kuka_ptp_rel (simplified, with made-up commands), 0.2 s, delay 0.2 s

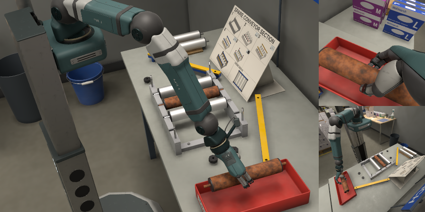R joints 62 85 69 -6 51, 391 -558 107, 46 12 -88, -20 -95 -24, 43, tips 14 18 124, 24 76 125, 6 76 125. Torso joints 936. Base. Camera -205 -1425 1220, 28 75 -60, 89 -44 -12

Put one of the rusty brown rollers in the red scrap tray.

PTP_REL {A1 -0.42, A2 5.21, A3 -6.75, A4 2.49, A5 0.39}
GRIP(28.5)
